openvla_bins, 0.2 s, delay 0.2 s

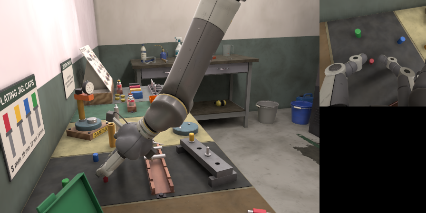R -155 171 721, -67 62 42, 22 -37 90, 27, tips 0 -26 176, 30 124 157, 0 24 178, -30 125 157. Camera 425, -4 -95 -30

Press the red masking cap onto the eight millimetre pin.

128 135 130 128 128 128 17 128 131 128 128 128 128 128 124 127 128 128 128
